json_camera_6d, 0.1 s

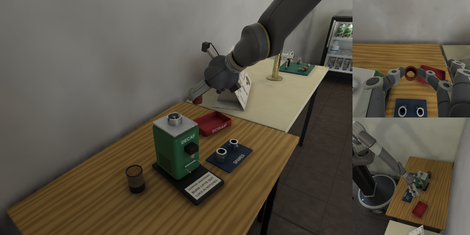R 75 -82 774, -47 36 81, 69 -42 59, 27, tips 0 -27 175, 30 98 175, 0 23 177, -30 99 175. Camera 544, -6 -86 -51
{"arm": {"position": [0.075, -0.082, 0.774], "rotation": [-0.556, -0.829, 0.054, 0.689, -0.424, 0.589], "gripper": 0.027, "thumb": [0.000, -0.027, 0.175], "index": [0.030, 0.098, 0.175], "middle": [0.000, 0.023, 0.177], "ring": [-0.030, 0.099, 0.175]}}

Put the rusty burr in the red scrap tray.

{"arm": {"position": [0.095, -0.067, 0.822], "rotation": [-0.561, -0.826, 0.048, 0.687, -0.433, 0.583], "gripper": 0.012, "thumb": [0.000, 0.001, 0.163], "index": [0.030, 0.095, 0.176], "middle": [0.000, -0.017, 0.157], "ring": [-0.030, 0.096, 0.176]}}
